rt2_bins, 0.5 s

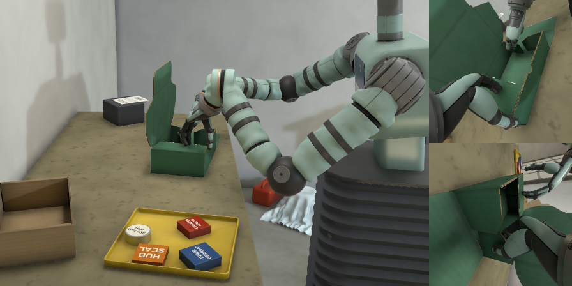R 614 -113 43, 60 -2 -80, 3 100 0, 0, tips 12 32 104, 18 42 105, 4 41 103. L 526 72 87, -7 4 -100, -88 46 8, 63, tips 12 -1 105, 18 -78 105, 4 -77 105. Base. Camera 307 1300 537, 13 -93 -34, -99 -15 4

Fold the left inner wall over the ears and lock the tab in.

0 128 128 128 128 128 128 255 128 128 128 128 128 128 128 128 128 131 132 130 135 142 95 53 128 128 128 128 128 128 128 127 129 128 128 128
